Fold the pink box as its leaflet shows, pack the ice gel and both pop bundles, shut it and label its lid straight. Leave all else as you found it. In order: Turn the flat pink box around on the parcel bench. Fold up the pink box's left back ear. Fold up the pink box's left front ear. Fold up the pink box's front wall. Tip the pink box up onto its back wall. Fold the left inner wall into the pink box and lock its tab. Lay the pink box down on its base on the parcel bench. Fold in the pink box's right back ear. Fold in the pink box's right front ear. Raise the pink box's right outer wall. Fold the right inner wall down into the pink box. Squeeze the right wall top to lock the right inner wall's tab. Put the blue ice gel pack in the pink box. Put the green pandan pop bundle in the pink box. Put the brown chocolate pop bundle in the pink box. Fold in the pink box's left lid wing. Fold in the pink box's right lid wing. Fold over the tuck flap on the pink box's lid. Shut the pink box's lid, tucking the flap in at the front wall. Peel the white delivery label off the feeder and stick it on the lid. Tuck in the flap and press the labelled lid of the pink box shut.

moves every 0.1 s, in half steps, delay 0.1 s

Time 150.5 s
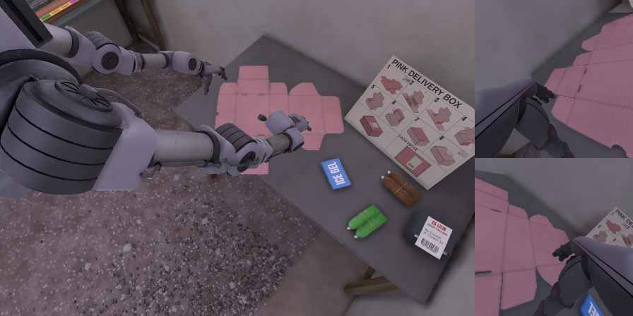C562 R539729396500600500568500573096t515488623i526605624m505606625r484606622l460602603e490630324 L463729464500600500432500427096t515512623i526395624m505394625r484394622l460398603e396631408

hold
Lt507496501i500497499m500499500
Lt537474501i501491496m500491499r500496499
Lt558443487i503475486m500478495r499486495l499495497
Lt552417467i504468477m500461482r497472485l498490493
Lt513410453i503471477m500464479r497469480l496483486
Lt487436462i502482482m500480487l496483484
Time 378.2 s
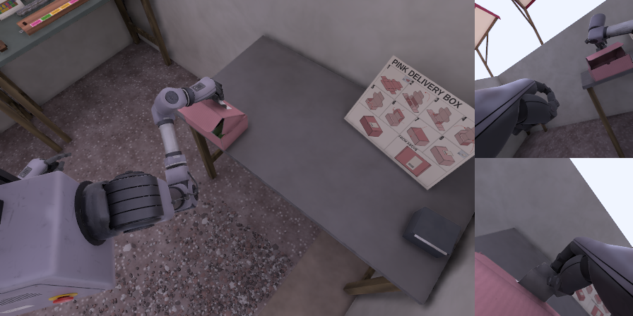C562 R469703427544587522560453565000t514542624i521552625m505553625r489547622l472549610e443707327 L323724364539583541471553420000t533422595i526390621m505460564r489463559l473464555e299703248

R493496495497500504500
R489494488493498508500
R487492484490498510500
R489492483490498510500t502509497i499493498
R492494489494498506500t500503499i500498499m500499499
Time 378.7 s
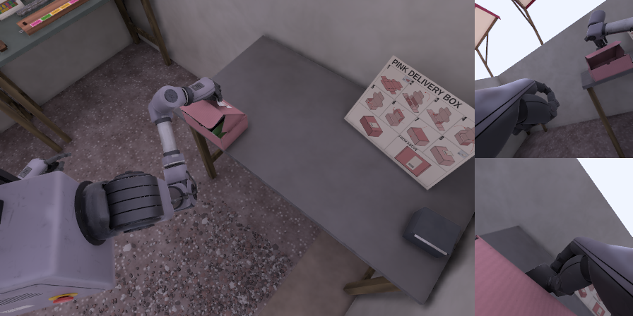C562 R467702424538591517562461569000t515541624i521552625m505553625r489547622l472549610e442706328 L322724364539583541471553420000t533422595i526390621m505460564r489463559l473464555e299703248

Rt499500500i500500499m500501500
Rt500499500i500500499r500501500l500501500
Rt500499500i500501500m500502500r500502500l500502500
Rt500499500i500501500m500502500
Rt500497499i500503500m500504500r500504500l499504500
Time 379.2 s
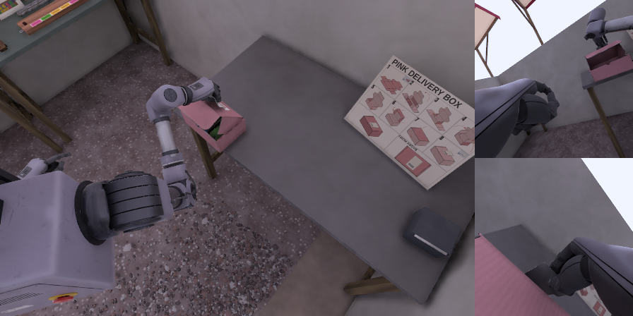C562 R466701423538591517561462569000t515540624i521554625m505555625r489549622l471550609e441706328 L322724364539583541471553420000t533422595i526390621m505460564r489463559l473464555e299703248

Rt500492500i501507500m500507501r499507500l499506500
Rt500487499i501511500m500510500r499512500l497513500
Rt500485499i501511500m500509500r499514500l497515500
Rt500487499r499509499
Rt500492500r499507500
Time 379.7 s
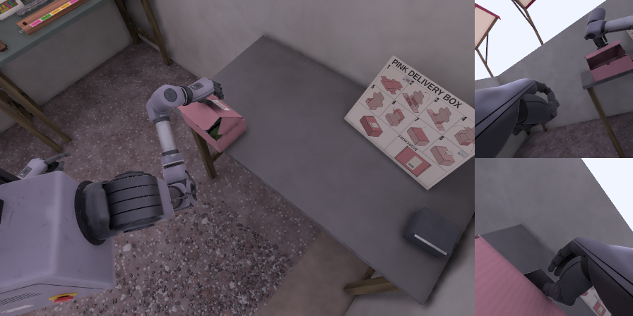C562 R466702423538591517561462569029t516522623i522567625m505566625r488564621l468567609e441706327 L323724364539583541471553420000t533422595i526390621m505460564r489463559l473464555e299703248

hold
Rt499499500r500503500
Rt499501500
Rt499503500
Rt499504500
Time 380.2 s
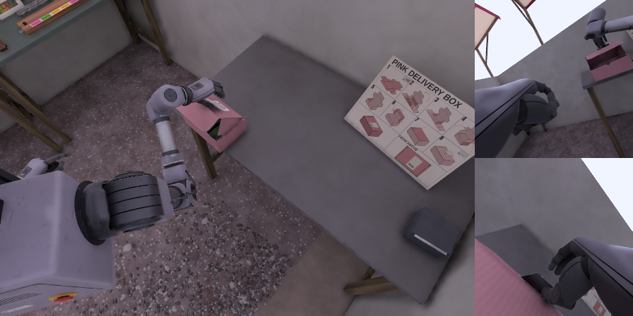C562 R466701423538591517561462569031t516521624i522567625m505567625r487567621l468568609e441706327 L322724364539583541471553420000t533422595i526390621m505460564r489463559l473464555e299703248

Rt499504500
Rt499504501
Rt499504501
hold
hold
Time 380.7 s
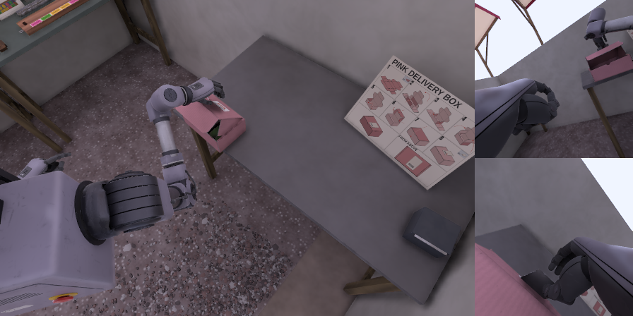C562 R466701423538591517561462569025t515527625i522567625m505567625r487567621l468568609e441706328 L322724364539583541471553420000t533422595i526390621m505460564r489463559l473464555e299703248

hold
hold
R509498509488502511500t499500500
R517498518475504520500
R522494525470504525500t499499500
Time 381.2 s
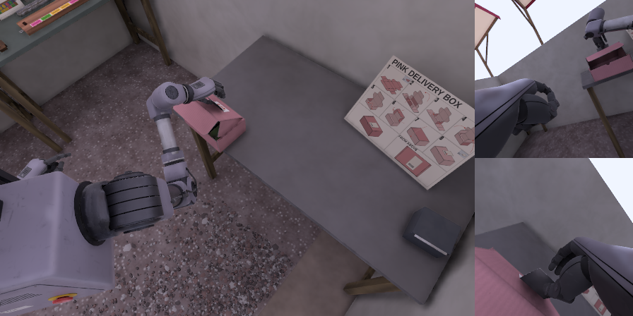C562 R468702424531595508565473571024t515528625i522567625m505567625r487567621l468568609e444704333 L322724364539583541471553420000t533422595i526390621m505460564r489463559l473464555e299703247

R520492521474504523500
R514488513483502516500
R506482508
R504478503498500501500
R504476503t500500499
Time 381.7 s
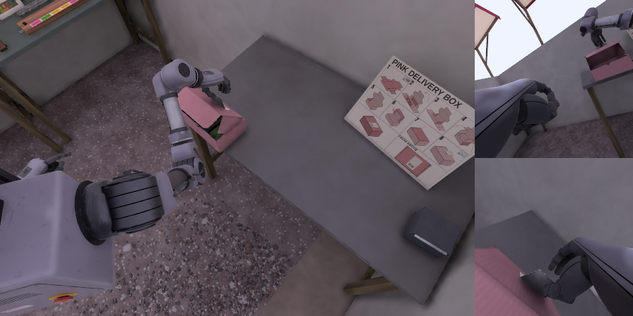C562 R471698427519598495568490572025t515526625i522567625m505567625r487567621l468568609e449698343 L322724364539583541471553420000t533422595i526390621m505460564r489463559l473464555e299703248

R503474505
R503474505
R502486504
hold
hold
